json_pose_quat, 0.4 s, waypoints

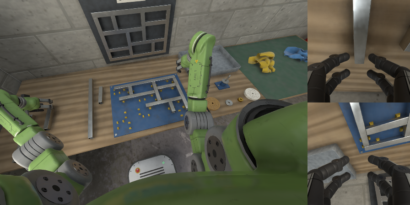R 586 -333 181, 44 -13 -89, 27 96 0, 35, tips 18 -25 146, 18 26 146, -18 25 146, -18 -25 146. L 616 542 49, 39 1 -92, -1 100 0, 35, tips 18 25 146, 18 -25 146, -18 -25 147, -18 25 146. Base. Camera 127 -16 663, 49 -13 -86, -25 -97 1
{"right": {"position": [0.586, -0.333, 0.181], "rotation": [0.231, 0.134, 0.963, -0.034], "gripper": 0.035, "thumb": [0.018, -0.025, 0.146], "index": [0.018, 0.026, 0.146], "middle": [-0.018, 0.025, 0.146], "ring": [-0.018, -0.025, 0.146]}, "left": {"position": [0.616, 0.542, 0.049], "rotation": [0.202, -0.006, 0.979, 0.002], "gripper": 0.035, "thumb": [0.018, 0.025, 0.146], "index": [0.018, -0.025, 0.146], "middle": [-0.018, -0.025, 0.147], "ring": [-0.018, 0.025, 0.146]}, "base": [0.000, 0.000, 0.000]}

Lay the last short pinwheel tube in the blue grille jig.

{"right": {"gripper": 0.034, "index": [0.018, 0.025, 0.146], "middle": [-0.018, 0.026, 0.146]}, "left": {"position": [0.616, 0.542, 0.019], "rotation": [0.202, -0.005, 0.979, 0.003], "middle": [-0.018, -0.024, 0.147]}}
